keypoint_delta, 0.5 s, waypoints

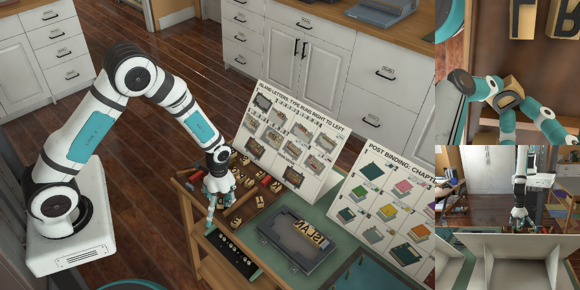R -39 1022 809, 0 100 0, 100 0 -5, 26, tips 0 -20 147, 109 -35 132, 12 18 147, -13 17 146, -110 -36 132. Base. Camera 1057, -3 68 73, 100 5 0

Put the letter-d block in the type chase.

R518465493515501500487500501t500503498i497501503m499497500r501499500l504501503 B500500500
